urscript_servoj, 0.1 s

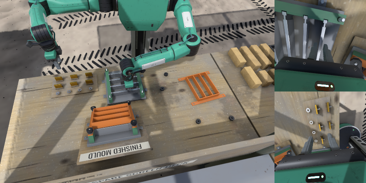R joints 104 73 -91 99 -84 102 -74, 538 -485 227, -1 0 -100, -98 -19 1, 45. L joints 88 3 -95 76 89 -85 -7, 604 -94 69, 0 1 -100, 98 18 0, 19. Torso joints 607. Base. Camera 1188 -58 953, -54 2 -84, 1 100 1
servoj([1.8230, 1.2724, -1.5903, 1.7269, -1.4636, 1.7802, -1.2921]) # right
rq_move(150) # right
servoj([1.5377, 0.0560, -1.6494, 1.3195, 1.5536, -1.4890, -0.1237]) # left
rq_move(212) # left
set_torso([0.607])
set_base([0.000, 0.000, 0.0000])

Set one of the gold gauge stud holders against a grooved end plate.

servoj([1.7410, 1.2829, -1.6087, 1.7722, -1.5008, 1.6840, -1.2636]) # right
rq_move(152) # right
servoj([1.5688, 0.1160, -1.6227, 1.3878, 1.5732, -1.5241, -0.2135]) # left
set_base([0.000, 0.000, -0.0001])
